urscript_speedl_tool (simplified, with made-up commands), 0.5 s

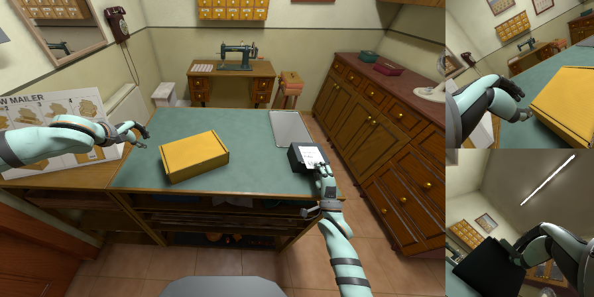R 344 468 361, 5 17 98, 1 -98 17, 10, tips 13 28 104, 17 50 105, 3 51 105. L -261 366 397, 33 92 21, 8 20 -98, 26, tips 13 -20 105, 18 -59 105, 4 -59 105. Base. Head 0 40. Camera 543, 0 71 70, 100 0 0

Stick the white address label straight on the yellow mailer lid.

right: speedl(in_tool([0.000, 0.000, 0.000, 0.00, 0.00, 0.00]), a=5)
right: rq_move(255)
right: set_thumb([-0.001, 0.013, 0.002])
right: set_index([0.000, -0.014, 0.000])
right: set_middle([0.000, -0.016, 0.000])
left: speedl(in_tool([0.000, 0.000, 0.000, 0.00, 0.00, 0.00]), a=5)
left: rq_move(171)
left: set_thumb([0.000, 0.000, 0.000])
left: set_index([0.000, 0.000, 0.000])
left: set_middle([0.000, 0.000, 0.000])
set_base([0.000, 0.000, 0.000])
set_head([0.00, 0.00])
